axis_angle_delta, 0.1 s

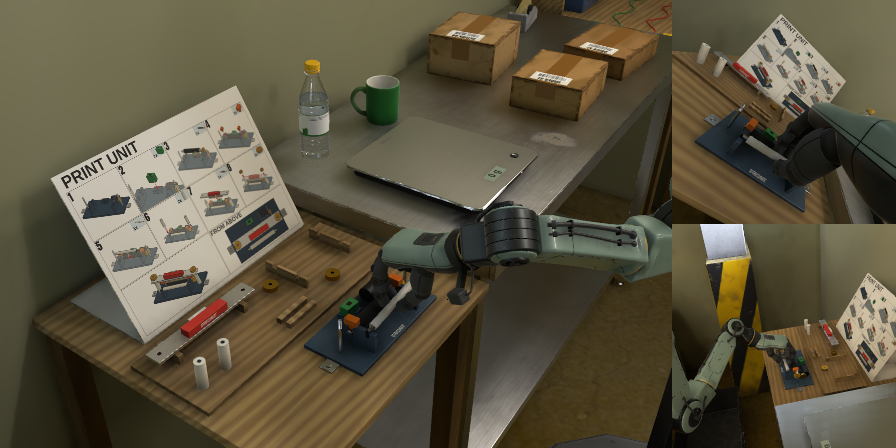R 527 -79 21, 12 -23 -97, 64 -72 25, 7, tips 20 43 148, 31 69 150, 9 70 149, -14 52 67. Base. Camera 815 840 813, -17 -81 -56, -98 22 -2

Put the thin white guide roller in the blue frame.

position: 0.1 0.1 -0.3; gripper: 0.0; thumb: 0.2 1.8 -0.6; index: -0.2 -0.9 -0.3; middle: -0.1 -0.7 -0.3; ring: 0.0 0.0 0.0
